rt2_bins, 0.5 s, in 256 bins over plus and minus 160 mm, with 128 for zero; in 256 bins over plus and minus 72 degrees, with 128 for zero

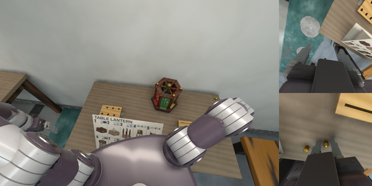R 99 -318 18, 0 -1 -100, 6 -100 1, 36. L 279 419 312, -1 -1 -100, 0 -100 1, 94. Base. Camera 11 -15 920, 55 -12 -83, -21 -98 0

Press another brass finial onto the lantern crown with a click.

0 128 128 128 128 128 128 255 128 128 128 128 128 128 0 128 128 128
